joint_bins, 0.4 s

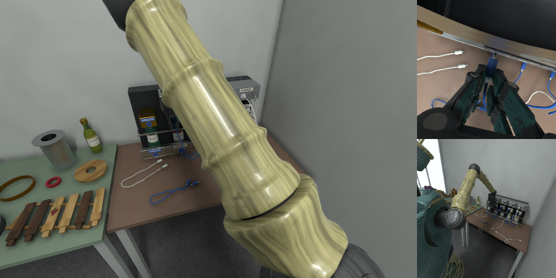R joints 131 0 -27 87 28 -44 -11, 832 -469 247, 9 -6 -99, -43 -90 1, 14. Torso joints 639. Base. Head -42 37. Camera 115 -59 762, 59 -53 -60, -67 -74 0

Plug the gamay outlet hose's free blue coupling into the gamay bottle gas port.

123 131 128 117 127 126 130 0 128 128 128 128 128 128
